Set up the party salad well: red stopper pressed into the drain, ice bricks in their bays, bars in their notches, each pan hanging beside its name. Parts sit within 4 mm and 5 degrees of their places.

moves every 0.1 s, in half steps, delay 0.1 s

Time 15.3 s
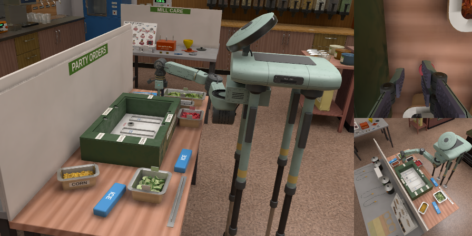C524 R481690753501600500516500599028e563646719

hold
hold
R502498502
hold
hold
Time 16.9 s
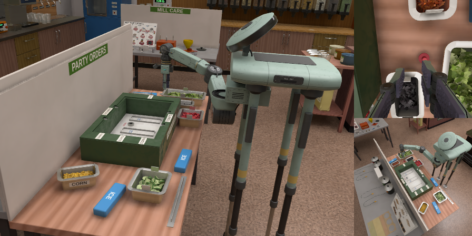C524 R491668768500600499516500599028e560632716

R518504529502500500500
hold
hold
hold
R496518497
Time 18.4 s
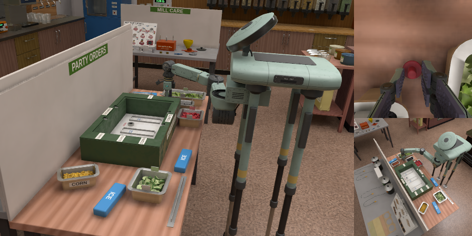C524 R494700774500600500516500599028e565648719

hold
hold
R500504500500500500490
R500504500500500500490
R500504500500500500490
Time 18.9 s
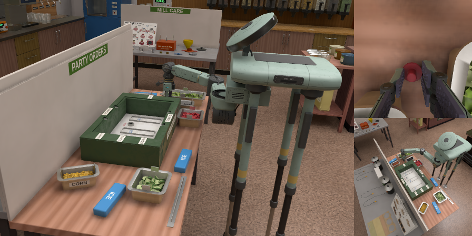C524 R494700774500600500516500599027e565648719

R500504500500500498490
R500504500500500500482
hold
hold
hold
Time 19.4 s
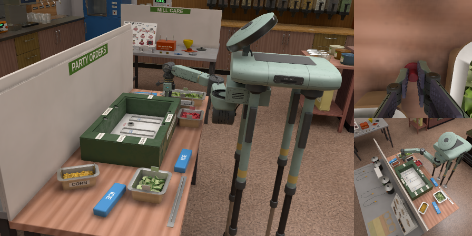C524 R494700774499600500516500599013e566648719

hold
hold
hold
hold
R500484498
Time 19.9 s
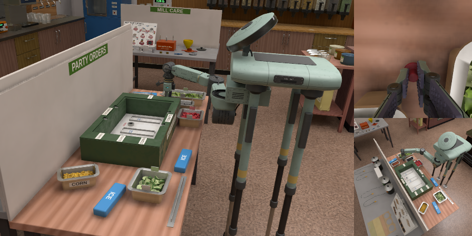C524 R494700774500600500516500599013e566648719

R498464498
R495430491
R490410484
R484400471
R478402460
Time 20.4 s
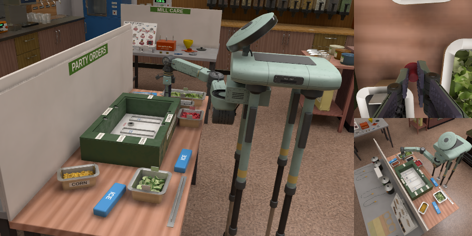C524 R492683771499600500516500599013e564639718

R468410445
R462424432
R455440421
R452452416
R449464410
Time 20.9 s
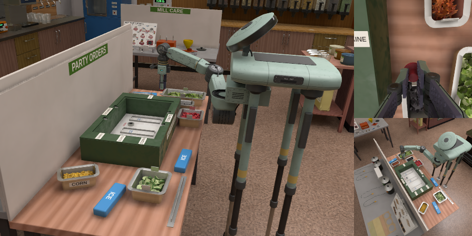C524 R482665753500600501516499599013e560629715

R445474405
R444484403
R444490403
R446496403
R444500403
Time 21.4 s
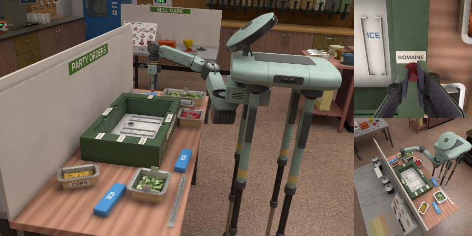C524 R469661731500600501516499599013e555626713

R444506401e451502493
R444510403
R445516405498500500500
R445520405
R447530405
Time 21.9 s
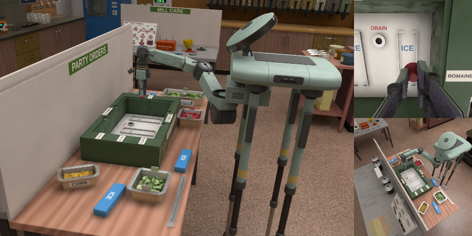C524 R455663706500600500516500599013e543626711

R449542410
R455558423
R465568438
R479568463
R489554480
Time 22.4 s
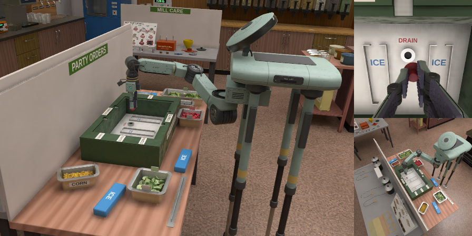C524 R444678686500600500516500599013e530631708

R497530495
R500512500
hold
hold
R500514500
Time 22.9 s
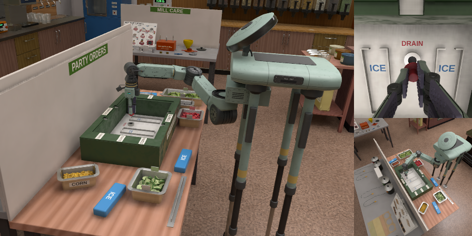C524 R443682685500600500516500599013e530633708

R498532500
R498548500500498500500
R498550498
R498542500
R498532500
